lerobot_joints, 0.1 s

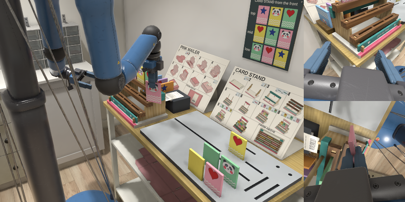R joints -26 0 113 0 -111 91, 397 -62 219, 4 1 -100, -91 -42 -4, 7. L joints 76 4 59 60 -111 -139, 304 376 119, 65 -71 -25, -76 -62 -19, 94. Torso joints 828. Base. Camera -253 -914 666, 54 72 -44, 80 -61 -1
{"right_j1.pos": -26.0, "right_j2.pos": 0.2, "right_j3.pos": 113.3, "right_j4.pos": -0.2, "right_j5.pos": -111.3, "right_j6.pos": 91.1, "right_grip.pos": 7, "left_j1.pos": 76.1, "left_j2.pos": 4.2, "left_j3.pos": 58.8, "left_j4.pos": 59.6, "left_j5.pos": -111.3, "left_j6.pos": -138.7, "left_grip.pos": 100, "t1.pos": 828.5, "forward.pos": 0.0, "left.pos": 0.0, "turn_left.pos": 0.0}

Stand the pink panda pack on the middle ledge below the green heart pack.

{"right_j1.pos": -29.7, "right_j2.pos": 2.4, "right_j3.pos": 111.3, "right_j4.pos": 0.0, "right_j5.pos": -111.6, "right_j6.pos": 104.5, "right_grip.pos": 5, "left_j1.pos": 76.2, "left_j2.pos": 4.2, "left_j3.pos": 58.7, "left_j4.pos": 59.6, "left_j5.pos": -111.3, "left_j6.pos": -138.7, "left_grip.pos": 100, "t1.pos": 828.5, "forward.pos": 0.0, "left.pos": 0.0, "turn_left.pos": 0.0}
